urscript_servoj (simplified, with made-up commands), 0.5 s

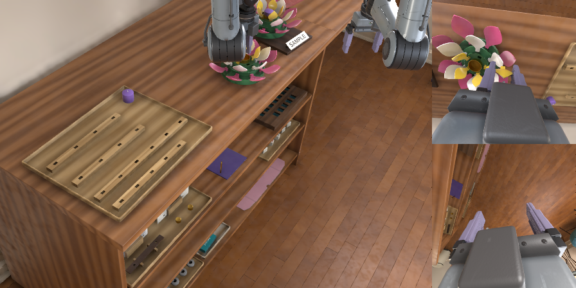R joints -26 -4 9 119 4 -92 -14, 273 -296 176, 0 0 -100, 0 -100 0, 94. L joints -12 -5 -9 101 -59 -95 -71, 306 94 149, -4 -4 -100, -68 73 0, 36. Torso joints 674. Base. Camera -1085 437 1071, 71 -14 -69, -14 -99 6
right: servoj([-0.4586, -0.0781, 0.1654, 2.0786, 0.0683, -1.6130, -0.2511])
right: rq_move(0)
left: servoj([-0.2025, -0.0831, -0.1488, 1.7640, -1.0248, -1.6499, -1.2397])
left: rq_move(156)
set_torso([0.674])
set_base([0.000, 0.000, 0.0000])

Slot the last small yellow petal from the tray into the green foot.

right: servoj([-0.4585, -0.0801, 0.1672, 2.0783, 0.0680, -1.6138, -0.2531])
left: servoj([0.0905, -0.0002, -0.3871, 1.3869, -1.0218, -1.4720, -1.3537])
left: rq_move(180)
set_base([0.000, 0.000, 0.0001])
